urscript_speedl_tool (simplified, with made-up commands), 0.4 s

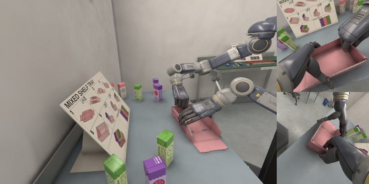R 225 385 660, -2 100 -1, 12 0 -99, 0, tips 16 39 123, 17 58 121, 7 47 61, -10 43 56, -22 42 51. L 246 373 538, -8 94 33, 99 4 10, 96, tips 17 30 113, 22 -122 113, 4 -123 115, -13 -128 107, -28 -118 91. Base. Camera 1293, -3 37 93, 100 7 0

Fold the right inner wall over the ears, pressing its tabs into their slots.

right: speedl(in_tool([-0.003, 0.009, -0.052, 0.00, 0.00, 0.00]), a=5)
right: rq_move(239)
right: set_thumb([-0.003, -0.047, 0.011])
right: set_index([-0.002, 0.034, 0.010])
right: set_middle([0.000, 0.003, 0.000])
right: set_ring([0.000, 0.000, 0.000])
right: set_little([0.000, 0.000, 0.000])
left: speedl(in_tool([0.000, -0.003, 0.002, 0.00, 0.00, 0.00]), a=5)
left: rq_move(0)
left: set_thumb([0.000, 0.001, -0.002])
left: set_index([0.000, 0.000, 0.000])
left: set_middle([0.000, 0.000, 0.000])
left: set_ring([0.000, 0.000, 0.000])
left: set_little([0.000, 0.000, 0.000])
set_base([0.000, 0.000, 0.000])
